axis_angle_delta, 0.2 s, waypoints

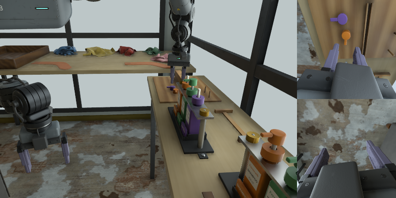R 391 24 750, 0 0 -100, 0 -100 0, 94. L 180 570 877, 0 0 -100, 51 86 0, 37. Base. Camera 938 128 1163, -85 34 -40, 37 93 1

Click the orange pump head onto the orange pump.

right position: 0.0 0.0 0.0; rotation: -0.90 -0.14 0.41 0.1
left position: -1.9 0.7 -1.4; rotation: 0.08 0.07 0.99 4.5
